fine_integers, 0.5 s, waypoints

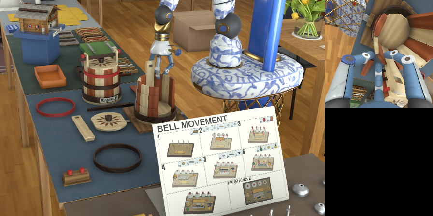R 362 -58 168, 6 4 -100, 98 -22 5, 27, tips 0 -22 146, 19 11 146, -18 10 146. Base. Camera 1337 1449 899, -50 -75 -44, -84 53 4
36219,-5806,16827,24414,19642,1107,2706,0,-2158,14630,1928,1112,14629,-1813,1012,14626,0,0,0

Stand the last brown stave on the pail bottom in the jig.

32430,-8702,20756,19126,24682,757,5632,0,-3887,14637,3355,1958,14638,-3362,1937,14626,58,-41,-8
